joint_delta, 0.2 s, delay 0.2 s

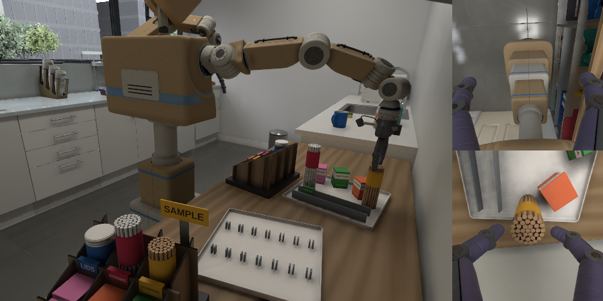R joints -31 106 -36 41 -40 56 77, 121 -801 999, 0 1 -100, 99 -14 0, 58, tips 0 -38 146, 0 37 147. L joints 130 -12 -107 79 -71 43 -87, 348 -5 1152, 0 0 -100, 0 -100 0, 126, tips 0 75 146, 0 -74 147. Torso joints 582. Base. Camera -834 -806 1309, 81 49 -32, 52 -85 3

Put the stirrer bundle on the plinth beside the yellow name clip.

R493488511504510482507499t500500500i500500500 B500500500
